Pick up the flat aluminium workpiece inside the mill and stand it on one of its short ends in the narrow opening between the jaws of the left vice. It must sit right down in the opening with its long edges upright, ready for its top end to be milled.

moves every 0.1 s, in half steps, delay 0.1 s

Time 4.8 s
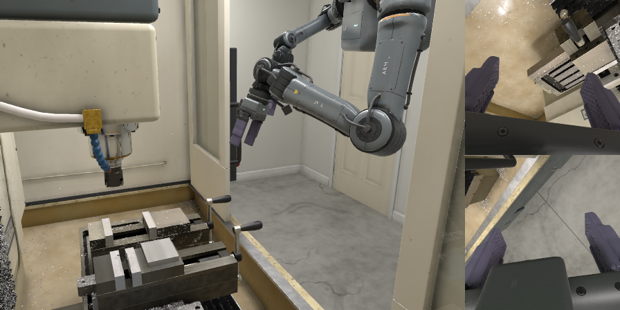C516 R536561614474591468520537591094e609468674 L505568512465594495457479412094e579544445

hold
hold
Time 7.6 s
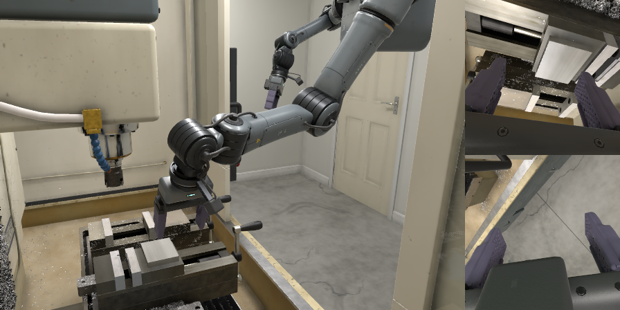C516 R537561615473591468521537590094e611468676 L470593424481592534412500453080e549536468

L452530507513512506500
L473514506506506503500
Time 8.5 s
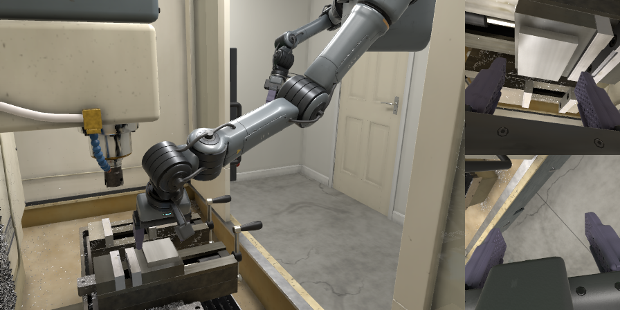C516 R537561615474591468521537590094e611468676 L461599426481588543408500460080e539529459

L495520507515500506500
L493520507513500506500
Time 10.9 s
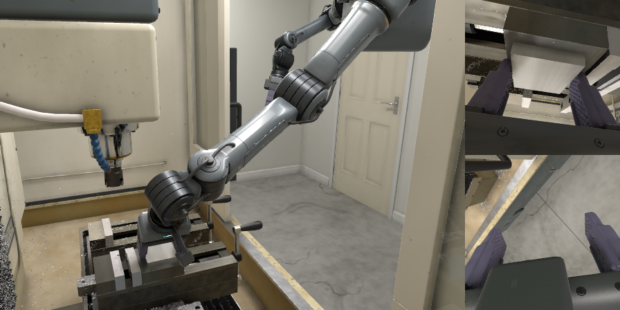C516 R537561615474591468521537590094e611468676 L460607428477582553408500460065e537526451

L500472498491506505500
L507468497483514508500
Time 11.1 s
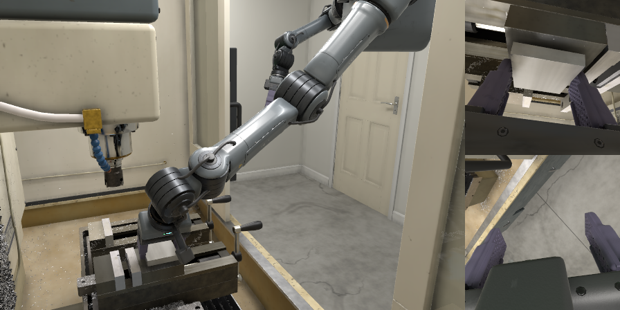C516 R537561615474591468521537590094e611468676 L460605428477583551408498461065e537526453

L515468492477520509500
L520472491474522510500
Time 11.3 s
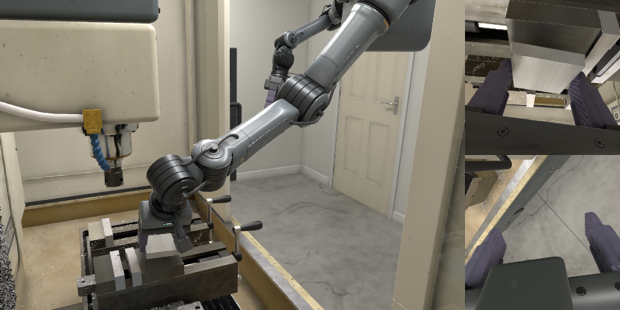C516 R537561615474591468521537590094e611468676 L461601427477586546406492467065e539529458

L520478491474520512500
L518484490474520512500
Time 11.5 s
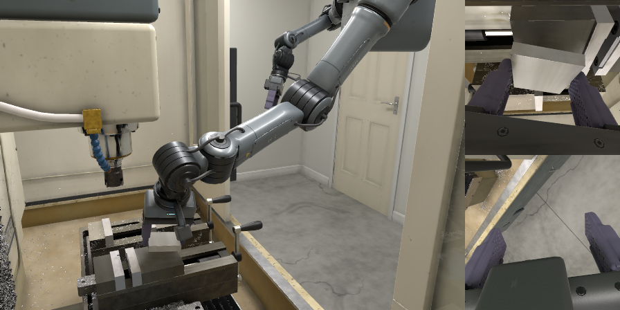C516 R537561615474591468521537590094e611468676 L463598426477589538404485477065e542532462

L516486490472522510500
L512486490472522510500
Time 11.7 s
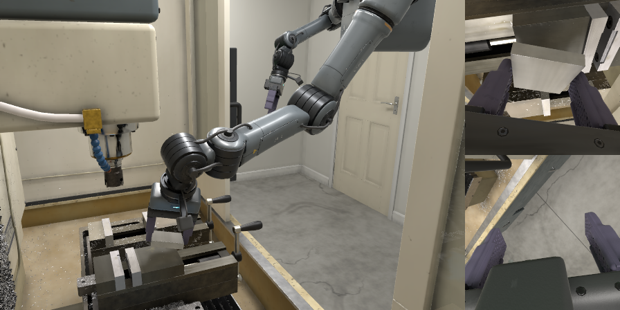C516 R537561615474591468521537590094e611468676 L465597425476592531403479486065e546535465

L509486491474522512500
L505488491474520512500
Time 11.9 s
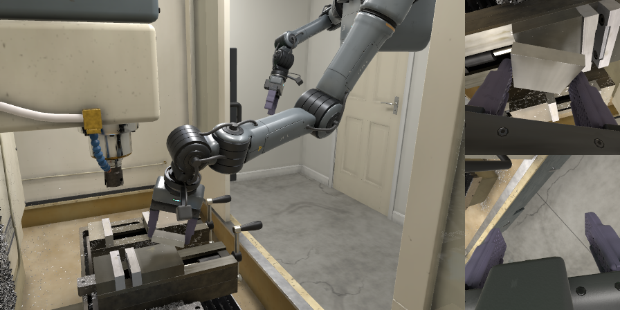C516 R537561615474591468521537590094e611468676 L467595424475594523403475497065e550537466

L501488490472520510500
L499488490472522510500
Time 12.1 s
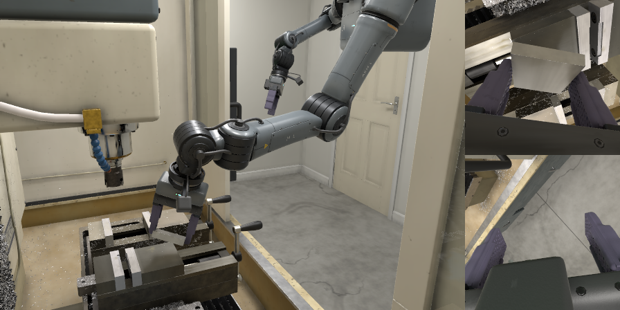C516 R537561615474591468521537590094e611468676 L467594423472595515405471507065e555540467

L497490492474522512500
L495490493474520512500e540514488
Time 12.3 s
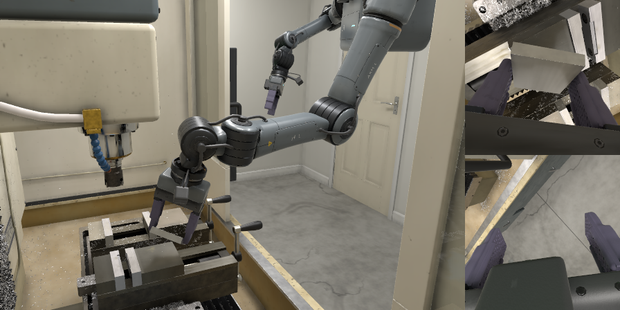C516 R537561615474591468521537590094e611468676 L467593422469595507407468519065e559541465

L491490493472520512500e541512482
L487492494472520512500e539510469
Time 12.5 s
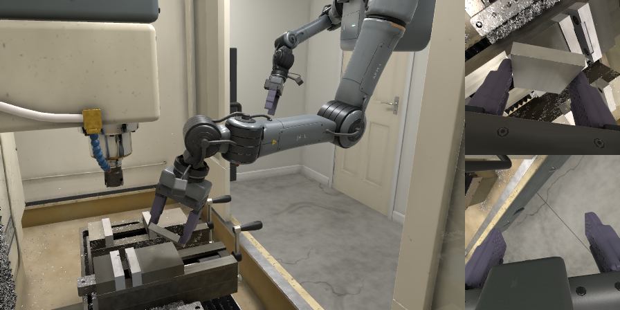C516 R537561615474591468521537590094e611468676 L466592421465594500410467529065e563543464

L485494494474520512500
L482492495474522512500
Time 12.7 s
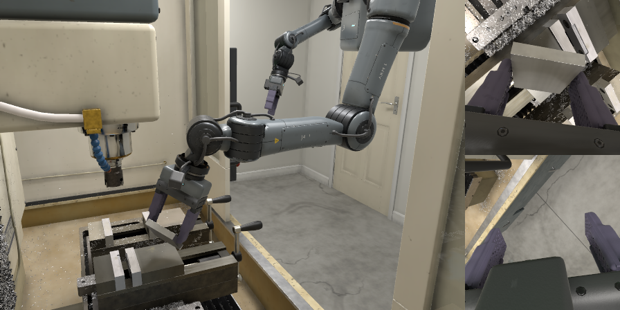C516 R537561615474591468521537590094e611468676 L465591421461592492415467540065e568544461

L480494497472522510500
L478496497472520510500
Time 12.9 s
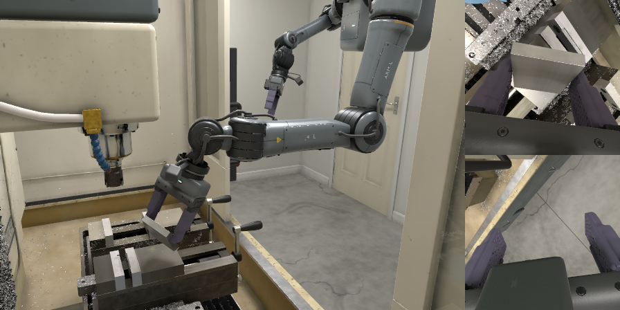C516 R537561615474591468521537590094e611468676 L463591420456589487420468551065e572545456

L476496497474520512500
L474498498474522512500
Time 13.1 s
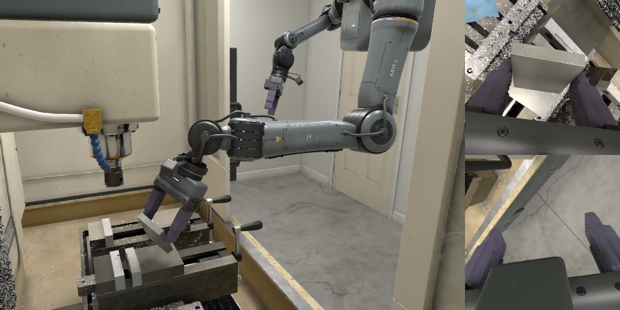C516 R537561615474591468521537590094e611468676 L460590420451585481425471560065e575544449

L472500500472522512500e506488456
L470500500472520512500
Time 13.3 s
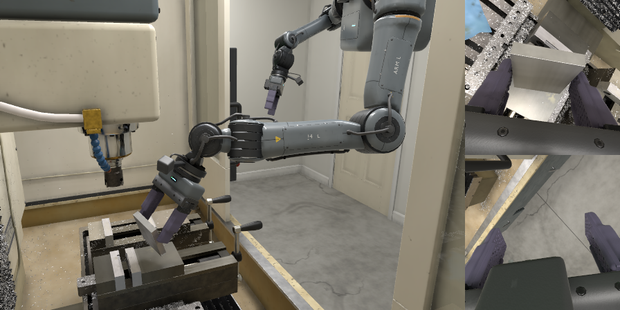C516 R537561615474591468521537590094e611468676 L457590420446581476432475569065e576543444

L469502502472520512500
L467504501472522510500
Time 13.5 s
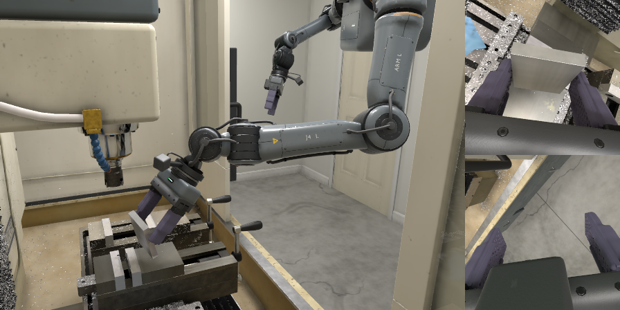C516 R537561615474591468521537590094e611468676 L454591420440575472439480576065e577541439

L467506501474522510500
L467508503474520512500
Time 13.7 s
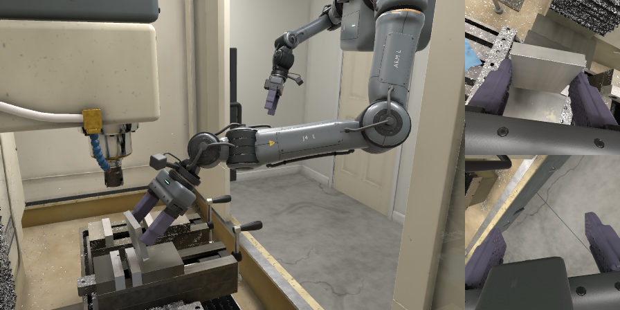C516 R537561615474591468521537590094e611468676 L450591420435570470446486583065e576539435

L469510504474520512500
L475510504478518509500
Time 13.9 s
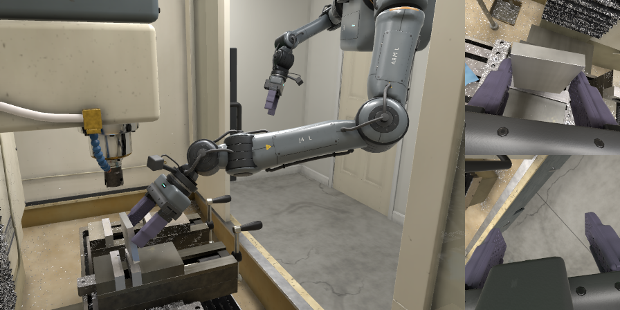C516 R537561615474591468521537590094e611468676 L446592421430564468453493588065e574538433

L484506502485512506500
L492502501492506503500
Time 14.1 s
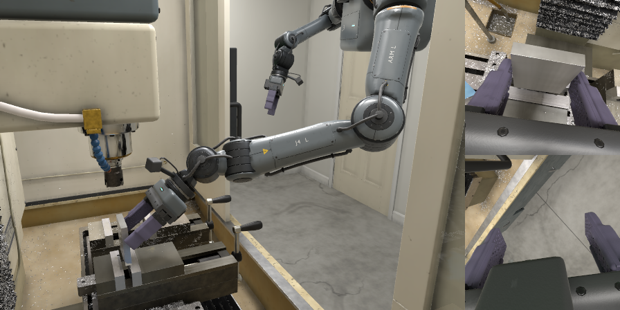C516 R537561615474591468521537590094e611468676 L444594421426559468459498591065e572537432

hold
hold
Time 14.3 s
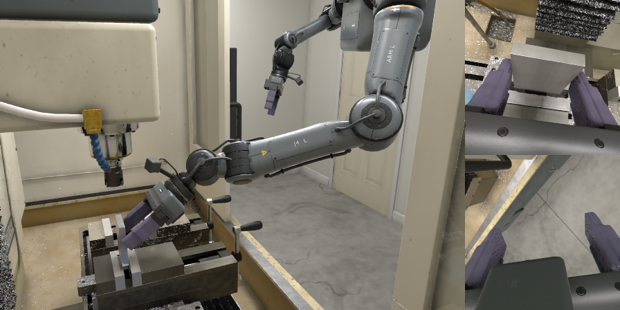C516 R537561615474591468521537590094e611468676 L443594421425558468461500592065e571536431

hold
L502502502502500502500
L504506503
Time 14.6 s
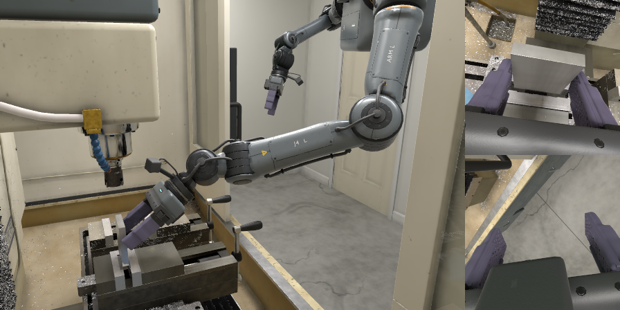C516 R537561615474591468521537590094e611468676 L443594421425558468461500592065e571536431

L504506503
L500504500
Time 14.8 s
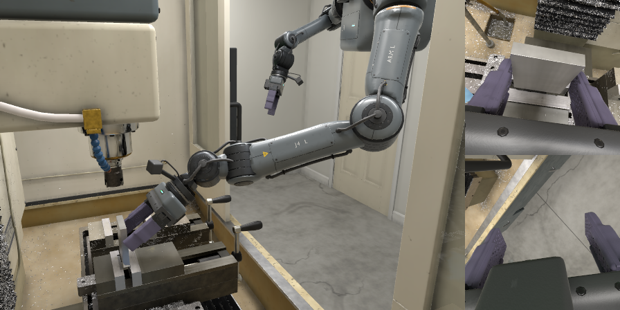C516 R537561615474591468521537590094e611468676 L444595421425558468461499592065e571536432

L498506500
L500508500
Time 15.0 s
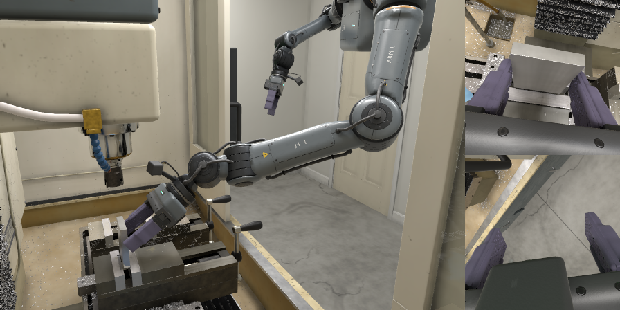C516 R537561615474591468521537590094e611468676 L444595421425557468461499592065e571537432

L500508500
L500508500
